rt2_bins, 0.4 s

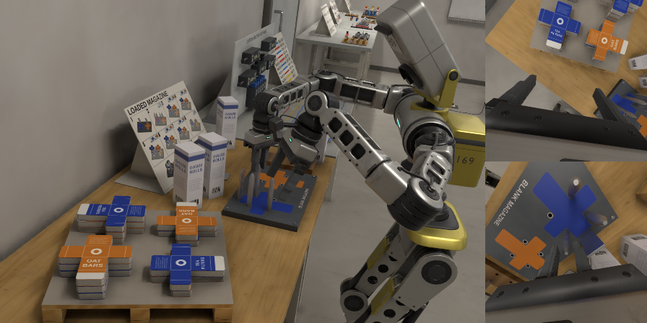R 505 -4 127, 0 0 -100, 59 81 0, 27. L 417 382 266, 35 13 -93, 34 -94 0, 110. Base. Camera 358 1423 771, 13 -91 -40, -98 -18 9

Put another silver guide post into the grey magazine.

0 131 90 172 127 129 128 171 128 128 128 128 128 128 0 128 128 128
